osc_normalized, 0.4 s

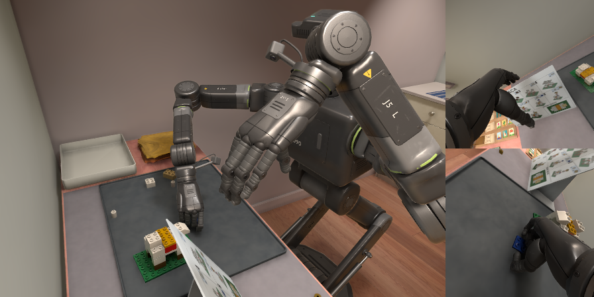R 465 -75 1, 0 0 -100, 28 96 0, 27, tips 16 18 106, 16 76 107, 6 43 74, -10 40 66, -22 39 60. L 525 258 397, 0 0 -100, -100 0 0, 96, tips 15 12 123, 21 -106 124, 4 -106 125, -13 -107 122, -28 -104 102. Base. Camera 782 545 656, -48 -73 -48, -84 54 2

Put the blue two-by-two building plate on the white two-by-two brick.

[-0.002, 0.001, -0.009, 0.000, 0.000, 0.000, 0.57, 0.001, 0.024, -0.002, 0.000, -0.025, 0.004, 0.000, 0.000, 0.000, 0.000, 0.000, 0.000, 0.000, 0.000, 0.000, 0.000, 0.000, 0.000, 0.000, 0.000, 0.000, -1.00, 0.000, 0.000, 0.000, 0.000, 0.000, 0.000, 0.000, 0.000, 0.000, 0.000, 0.000, 0.000, 0.000, 0.000, 0.000, 0.000, 0.000, 0.000]
